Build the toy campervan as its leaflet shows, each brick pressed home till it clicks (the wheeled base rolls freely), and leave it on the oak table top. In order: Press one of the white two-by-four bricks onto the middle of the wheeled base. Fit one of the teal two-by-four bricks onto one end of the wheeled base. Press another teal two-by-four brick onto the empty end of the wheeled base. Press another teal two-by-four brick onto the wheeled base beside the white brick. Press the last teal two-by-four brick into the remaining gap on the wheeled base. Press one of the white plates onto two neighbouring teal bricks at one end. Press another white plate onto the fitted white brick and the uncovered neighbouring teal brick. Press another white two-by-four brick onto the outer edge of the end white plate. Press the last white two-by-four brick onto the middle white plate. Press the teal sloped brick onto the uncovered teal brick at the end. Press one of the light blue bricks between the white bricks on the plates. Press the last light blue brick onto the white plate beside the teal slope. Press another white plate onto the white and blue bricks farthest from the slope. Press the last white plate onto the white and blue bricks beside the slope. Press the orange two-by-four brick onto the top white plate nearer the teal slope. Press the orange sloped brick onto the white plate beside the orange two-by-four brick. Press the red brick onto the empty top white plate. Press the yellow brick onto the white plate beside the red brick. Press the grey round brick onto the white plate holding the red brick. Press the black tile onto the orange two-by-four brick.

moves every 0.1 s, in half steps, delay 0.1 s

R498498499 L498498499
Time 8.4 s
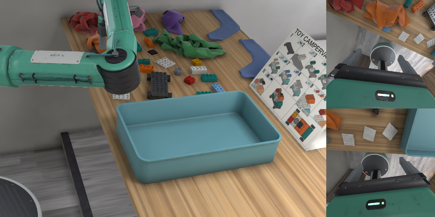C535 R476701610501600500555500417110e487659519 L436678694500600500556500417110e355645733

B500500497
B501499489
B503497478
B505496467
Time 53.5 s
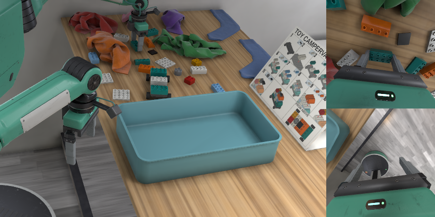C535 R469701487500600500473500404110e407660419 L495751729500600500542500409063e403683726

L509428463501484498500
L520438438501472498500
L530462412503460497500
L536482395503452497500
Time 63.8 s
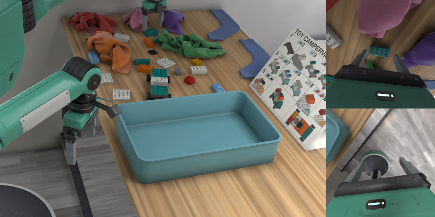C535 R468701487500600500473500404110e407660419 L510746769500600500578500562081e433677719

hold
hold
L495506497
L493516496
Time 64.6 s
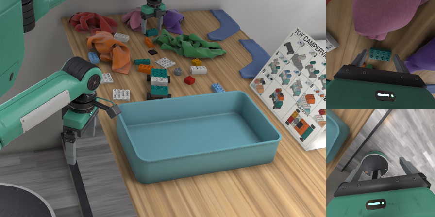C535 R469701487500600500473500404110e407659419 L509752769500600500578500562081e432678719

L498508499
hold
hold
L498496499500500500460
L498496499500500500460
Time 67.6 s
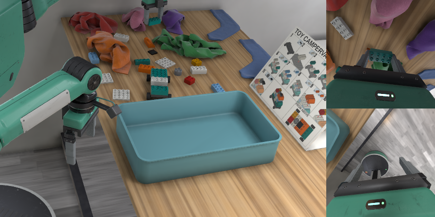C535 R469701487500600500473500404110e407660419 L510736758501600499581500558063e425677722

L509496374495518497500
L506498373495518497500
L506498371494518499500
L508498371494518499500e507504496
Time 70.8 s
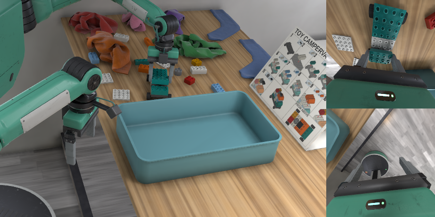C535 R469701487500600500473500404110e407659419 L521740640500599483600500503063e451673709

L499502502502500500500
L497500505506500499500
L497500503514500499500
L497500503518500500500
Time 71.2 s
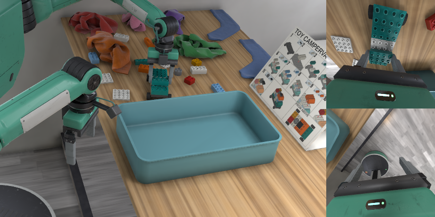C535 R469701487500600500473500404110e407659419 L521741640501599485600500503063e452673709

L499502502519500502500
L499506504516500500500
L499504502510500500500
hold
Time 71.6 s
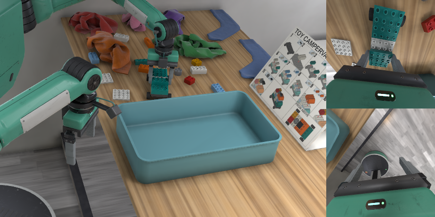C535 R469701487500600500473500404110e407659419 L521742641500600497600500503063e455672706

hold
hold
L498504499
L498512499
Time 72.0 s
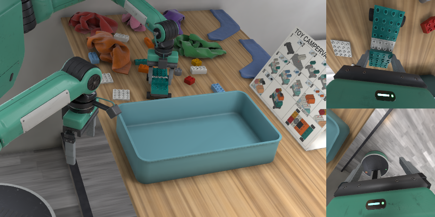C535 R469701487500600500473500404110e407659419 L521743641500600499600500503063e456672706

L498512500
L498506500
hold
L496500499
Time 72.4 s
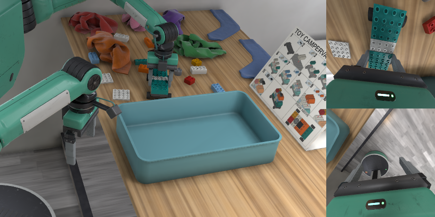C535 R469701487500600500473500404110e407659419 L521745641500600499600500503063e456672706

L494500499
L492502500
L494510499
L498518500
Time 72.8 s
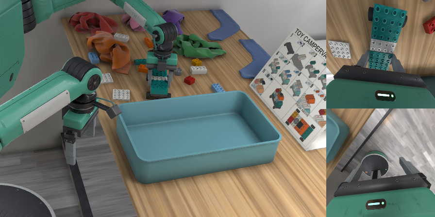C535 R468701487500600500473500404110e407659419 L521745641501600499600499503063e456673706

L498526500
L499530502
L499526502
hold
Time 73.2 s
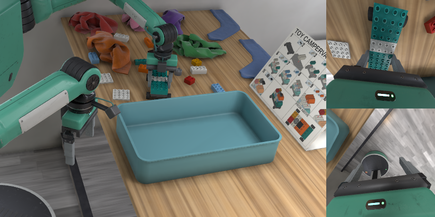C535 R468701487501600500473500404110e407659419 L521746641501600499600499503063e456673705

hold
hold
L499512504
L499502504500500500514
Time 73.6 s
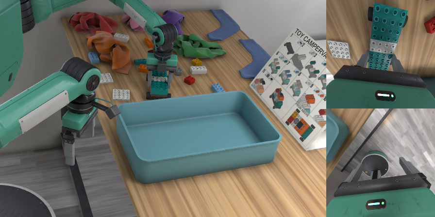C535 R468701487501600500473500404110e407659419 L521746641501600499600499503063e456673705

L499498502
Le503494497
hold
hold
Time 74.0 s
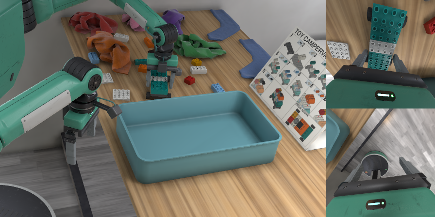C535 R469701487500600500473500404110e407659419 L521746641500600499600500503077e456673706

hold
hold
L498488500
L498476499
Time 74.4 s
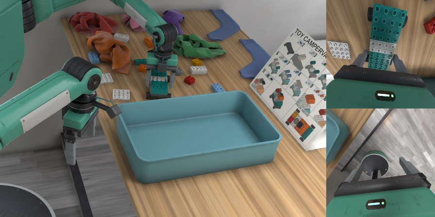C535 R469701487500600500473500404110e407659419 L521746641500600499600500503077e456672706

L496464499
L493462498500500500503
L480472495
L459486491500498502500
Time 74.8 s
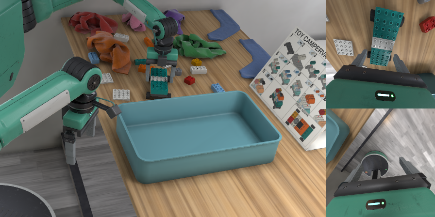C535 R468701487500600500473500404110e407659419 L520739641501600499600499503080e455671706

L428496484
L406498476500496500500
L391504473502496500500
L391510473502496501500e473502517
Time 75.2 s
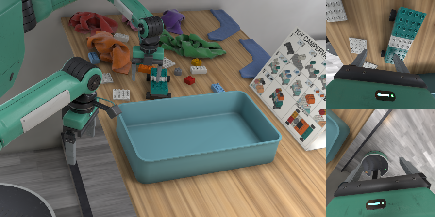C535 R468701487500600500473500404110e407659419 L502739636501600500600499505080e448673711

L406524476500496502500
L430534482
L456532490500498502500
L478520495
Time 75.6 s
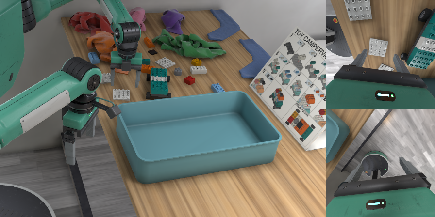C535 R468701487500600500473500404110e407659419 L487744633500600500600500507080e445674713

hold
L498502499
hold
hold
L499508502
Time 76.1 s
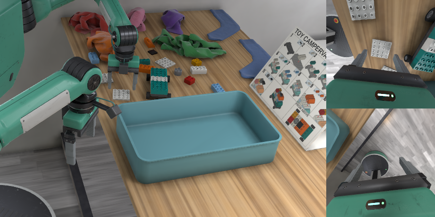C535 R469701487500600500473500404110e407659419 L486746632500600500600500508080e445674713

L499518504
L499528504
L499532502
L498528500
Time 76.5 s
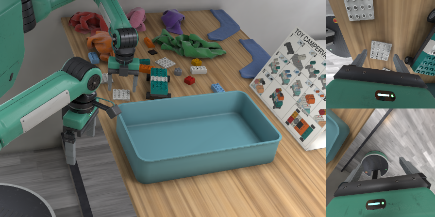C535 R469701487500600500473500404110e407659419 L486751633500600500600500508080e445675713

L498518499
L498508499
L498504499
hold
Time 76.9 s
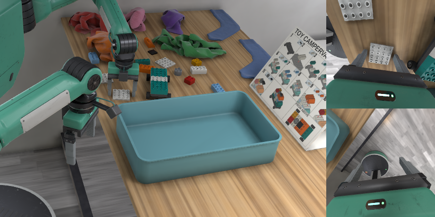C535 R469701487500600500473500404110e407659419 L486754633500600500600500508080e446676713

hold
L498498500500500500460
L498498500500500500460
L498498500500500500460
L498498500500500500460
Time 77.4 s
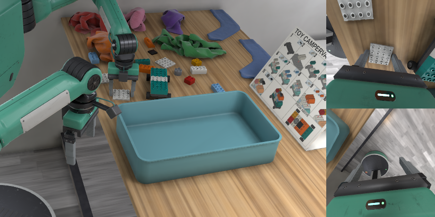C535 R469701487500600500473500404110e407659419 L486755633500600500600500508063e446676713

L498498499500500500490
L498498499500500500490
L498498499500500500490
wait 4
L498492500
L500480500
L505458505
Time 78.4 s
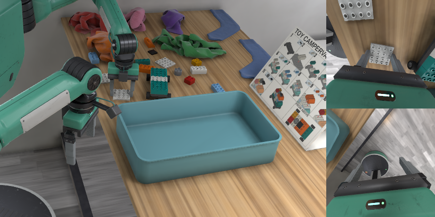C535 R469701487500600500473500404110e407659419 L486754633500600500600500508063e445676713

L513438511500502500500
L531432527
L552440543500502500500
L572462559500502500500
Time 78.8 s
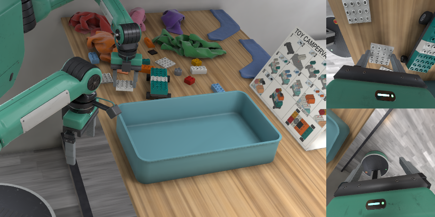C535 R468701487500600500473500404110e407659419 L490743636500600500600500507063e443675714

L586482568500504498500e500490498
L589494571501504498500
L587496570501504498500
L574498560
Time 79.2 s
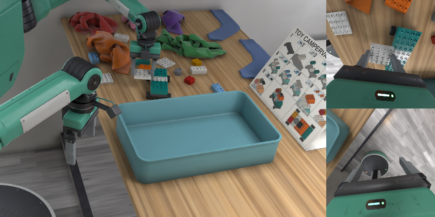C535 R469701487500600500473500404110e407659419 L507738649500600500600500504063e442673715

L561498547
L538500530501502498500
L518502514
L505500505
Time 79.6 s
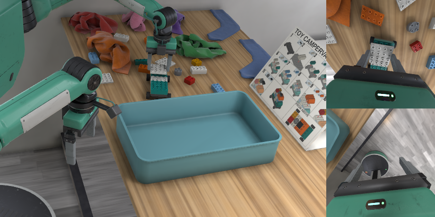C535 R469701487500600500473500404110e407659419 L520739660500600500600500503063e445673713

hold
hold
hold
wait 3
L496504499
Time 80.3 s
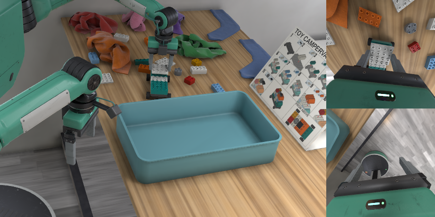C535 R469701487500600500473500404110e407659419 L521739661500600500600500503063e445673713

L496508501
L498510500
L498506500
L496502499
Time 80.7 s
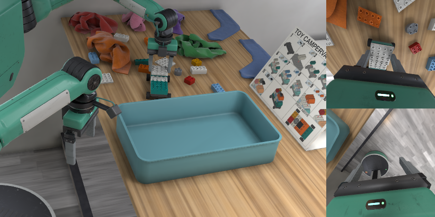C535 R469701487500600500473500404110e407659419 L521741661500600500600500503063e445673713

L494500499
L492502500
hold
L496506499
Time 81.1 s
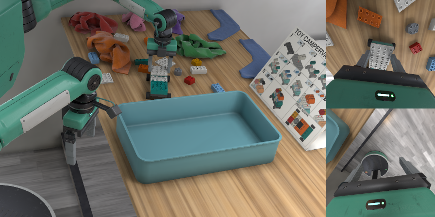C535 R469701487500600500473500404110e407659419 L520741661501600500600499503063e444673713

L498510499
L498510500
hold
hold
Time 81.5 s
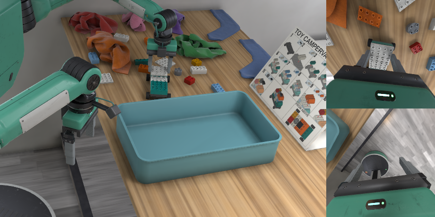C535 R468701487500600500473500404110e407659419 L520741661500600500600500503063e445673713

hold
L498504500
L498498500500500502516
hold
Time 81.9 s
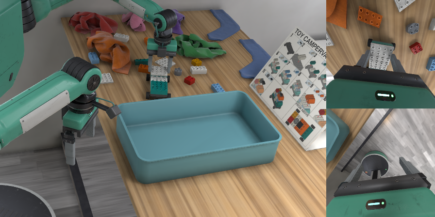C535 R468701487500600500473500404110e407659419 L520741661500600500600500503063e445673713

L498498500500500500500
L496496499
L496492499
L498478500
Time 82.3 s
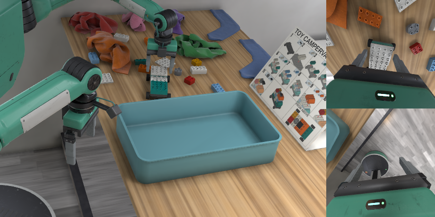C535 R469701487500600500473500404110e407659419 L520741661500600500600500503079e445674713

L500464500
L500470500
L498486499
hold
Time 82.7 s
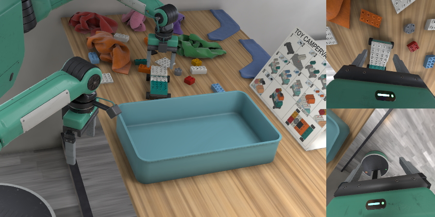C535 R469701487500600500473500404110e407659419 L520736661500600500600500503079e444673713

L498498499500500500460
hold
hold
hold
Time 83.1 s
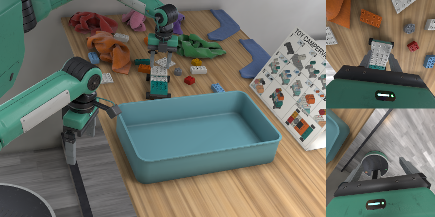C535 R469701487500600500473500404110e407659419 L520736661500600500600500503041e444673713

hold
L498506499
L498516499
L498526500500500498500
L498530500499500496500
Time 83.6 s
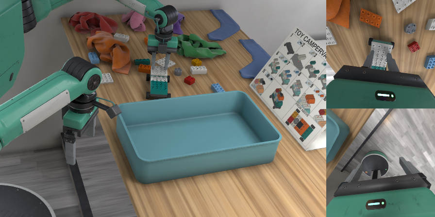C535 R469701487500600500473500404110e407659419 L520738661500600500600500503039e445673713

L498538500501500496500
L497546503501500498500
L497548505
hold
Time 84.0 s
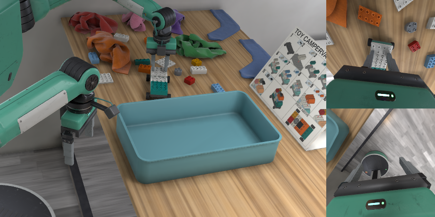C535 R468701487501600500473500404110e407659419 L520739660503600500600497503039e444674713

L498544509499500506500
L498544509500500510500e514498490
L498544507500500508500
hold
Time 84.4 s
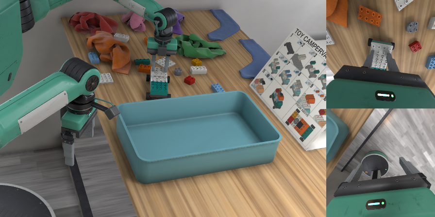C535 R468701487501600500473500404110e407659419 L520739660500600500600500503038e446673713

hold
L496532509
L496520509
L496500507
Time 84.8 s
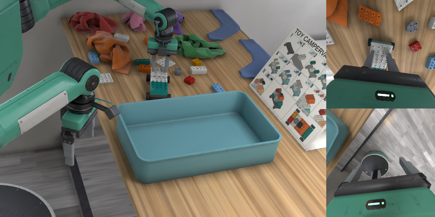C535 R468701487501600500473500404110e407660419 L520740660500600500600500503038e446673713

L494484499499500504540
L488480476501504504540
L478482450500508502540
L466490418500512500500
